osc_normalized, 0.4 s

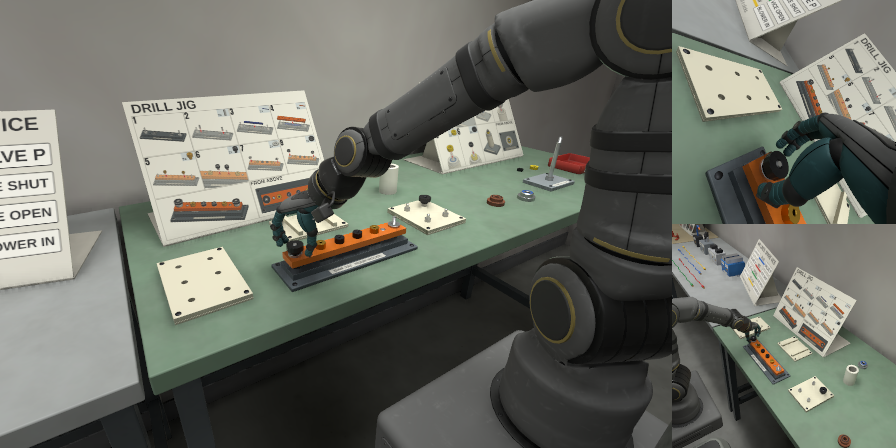R 450 154 62, 10 1 -100, 91 41 9, 44, tips 12 11 104, 20 68 106, 6 67 105. Base. Camera -49 383 369, 76 -48 -44, -53 -85 0

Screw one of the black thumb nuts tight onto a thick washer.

[0.000, 0.000, 0.000, 0.000, 0.000, 0.000, 0.28, 0.000, 0.038, 0.000, 0.000, -0.048, 0.000, 0.000, -0.043, 0.000, 0.000, 0.000, 0.000]
